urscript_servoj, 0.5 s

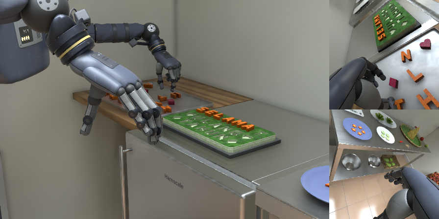R joints -6 104 2 122 75 -49 43, 473 -387 252, 0 0 -100, 100 0 0, 96, tips 15 -12 123, 21 106 124, 4 106 125, -13 107 122, -28 104 102. L joints -32 58 39 82 98 -72 -68, 343 594 65, 1 -1 -100, -82 57 -1, 25, tips 15 -19 125, 15 -75 125, 6 -43 74, -9 -41 66, -21 -39 59. Torso joints 773. Base. Camera 696 -1068 510, -20 93 -30, 98 21 -2
servoj([-0.1018, 1.8133, 0.0337, 2.1230, 1.3123, -0.8619, 0.7479]) # right
rq_move(0) # right
set_thumb([0.015, -0.012, 0.123]) # right
set_index([0.021, 0.106, 0.124]) # right
set_middle([0.004, 0.106, 0.125]) # right
set_ring([-0.013, 0.107, 0.122]) # right
set_little([-0.028, 0.104, 0.102]) # right
servoj([-0.5622, 1.0163, 0.6777, 1.4233, 1.7118, -1.2519, -1.1826]) # left
rq_move(188) # left
set_thumb([0.015, -0.019, 0.125]) # left
set_index([0.015, -0.075, 0.125]) # left
set_middle([0.006, -0.043, 0.074]) # left
set_ring([-0.009, -0.041, 0.066]) # left
set_little([-0.021, -0.039, 0.059]) # left
set_torso([0.773])
set_base([0.000, 0.000, 0.0000])

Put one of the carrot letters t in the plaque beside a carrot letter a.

servoj([-0.1001, 1.8127, 0.0324, 2.1237, 1.3115, -0.8626, 0.7482]) # right
servoj([-0.5183, 1.0438, 0.6414, 1.2423, 1.7703, -1.3722, -1.4559]) # left
rq_move(187) # left
set_thumb([0.015, -0.018, 0.125]) # left
set_index([0.015, -0.074, 0.125]) # left
set_ring([-0.009, -0.041, 0.065]) # left
set_base([0.000, 0.000, -0.0001])
